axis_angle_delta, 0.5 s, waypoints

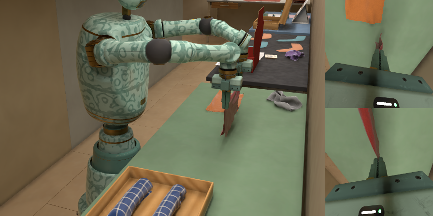R 574 -147 972, 0 -1 -100, 100 -1 0, 2. L 579 123 972, 0 1 -100, 100 -2 0, 2. Base. Camera 805 -1503 1512, -32 87 -38, 94 34 0

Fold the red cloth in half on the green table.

right position: 0.1 -0.1 -0.5; rotation: 0.65 0.71 -0.27 0.4; gripper: 0.1
left position: 0.0 -0.1 -0.5; rotation: -0.92 -0.21 -0.33 0.8; gripper: 0.2
base: 0.0 0.0 0.0
